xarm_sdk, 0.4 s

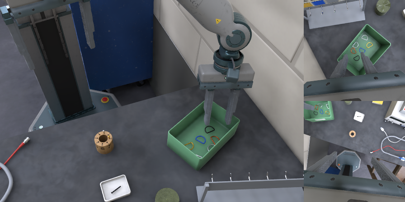R 519 -64 1206, 0 0 -100, 0 -100 0, 128. L 735 256 983, 20 -10 -97, -47 -88 0, 48. Camera 1041 -147 1623, -55 34 -77, 51 86 1
right.set_servo_cartesian([518.9, -64.3, 1205.8, -180.0, 0.1, -0.1])
right.set_gripper_position(850)
left.set_servo_cartesian([734.8, 256.3, 983.2, -179.7, -13.1, -28.3])
left.set_gripper_position(317)

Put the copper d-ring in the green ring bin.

right.set_servo_cartesian([518.7, -64.4, 1205.9, -180.0, 0.0, -0.1])
left.set_servo_cartesian([714.0, 267.7, 1054.2, -179.7, -13.0, -28.3])
left.set_gripper_position(468)
